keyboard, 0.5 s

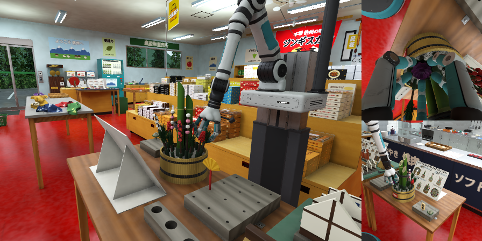R 118 281 901, -24 97 -3, -93 -24 -26, 44, tips 0 -31 144, 30 -10 145, 18 24 145, -17 24 145, -29 -10 145. Base. Camera 1190, 0 22 98, 100 -2 0

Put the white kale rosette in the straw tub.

> d10 r40 w1 z8 thumb 0 -3 1 index 3 -1 1 middle 3 4 1 ring -4 5 1 little -4 -2 1
